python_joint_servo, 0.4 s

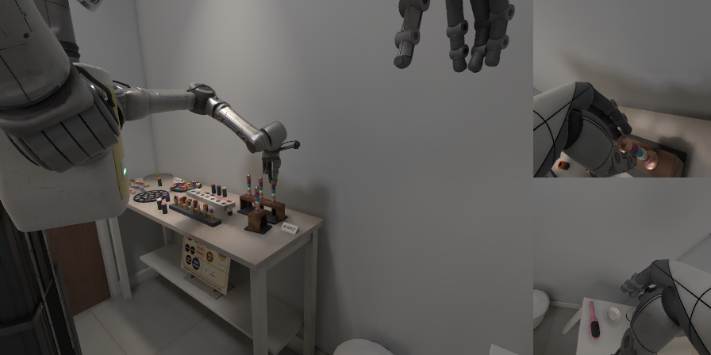R joints 26 125 -5 120 111 -59 34, 500 -455 1338, 0 0 -100, 100 0 0, 104, tips 9 -10 133, 25 112 135, 7 113 135, -11 113 131. L joints 81 56 -97 109 64 -95 148, 648 297 969, 0 0 -100, -28 -96 0, 23, tips 15 -31 134, 26 -70 135, 7 -71 136, -11 -43 71. Torso joints 782. Base. Camera 169 -697 1298, 39 88 -27, 91 -42 -2
right.servo_j([0.449, 2.188, -0.092, 2.092, 1.937, -1.037, 0.587])
right.gripper.move(0.104)
right.move_thumb(0.009, -0.010, 0.133)
right.move_index(0.025, 0.112, 0.135)
right.move_middle(0.007, 0.113, 0.135)
right.move_ring(-0.011, 0.113, 0.131)
left.servo_j([1.418, 0.973, -1.696, 1.901, 1.117, -1.658, 2.576])
left.gripper.move(0.023)
left.move_thumb(0.015, -0.031, 0.134)
left.move_index(0.026, -0.070, 0.135)
left.move_middle(0.007, -0.071, 0.136)
left.move_ring(-0.011, -0.043, 0.071)
torso.move(0.782)
base.move(0.000, 0.000, 0.000)

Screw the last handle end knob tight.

left.servo_j([1.418, 0.976, -1.696, 1.907, 1.117, -1.661, 2.579])
left.gripper.move(0.010)
left.move_thumb(0.017, -0.038, 0.134)
left.move_index(0.026, -0.063, 0.135)
left.move_middle(0.007, -0.063, 0.136)
